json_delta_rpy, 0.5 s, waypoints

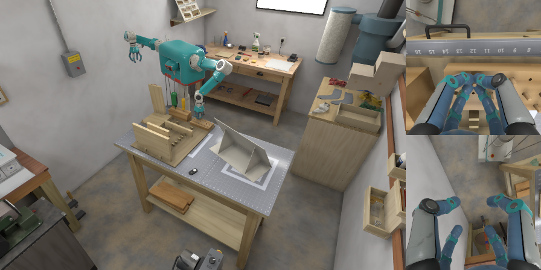R 309 -279 1318, -1 -1 -100, 72 70 -1, 56, tips 0 -34 123, 35 0 123, 0 35 123, -34 0 123. L 198 472 1013, 0 0 -100, -88 47 0, 2, tips 0 8 122, 7 0 122, 0 -7 122, -9 0 122. Base. Camera 1228 1671 2123, -52 -58 -63, -75 67 0

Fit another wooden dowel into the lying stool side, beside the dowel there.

{"right": {"position": {"x": -0.2, "y": 0.2, "z": 0.1}, "thumb": {"thumb_x": 0.0, "thumb_y": 0.7, "thumb_z": 0.0}, "index": {"index_x": -0.2, "index_y": 0.0, "index_z": 0.0}, "middle": {"middle_x": 0.0, "middle_y": -0.5, "middle_z": 0.0}, "ring": {"ring_x": 0.2, "ring_y": 0.0, "ring_z": -0.1}}, "left": {"position": {"x": 2.7, "y": -1.0, "z": 23.8}, "grip": 0.00, "thumb": {"thumb_x": 0.0, "thumb_y": -16.0, "thumb_z": -10.4}, "index": {"index_x": -23.6, "index_y": 0.0, "index_z": -17.7}, "middle": {"middle_x": 0.0, "middle_y": 23.8, "middle_z": -16.8}, "ring": {"ring_x": 24.0, "ring_y": 0.0, "ring_z": -17.2}}}
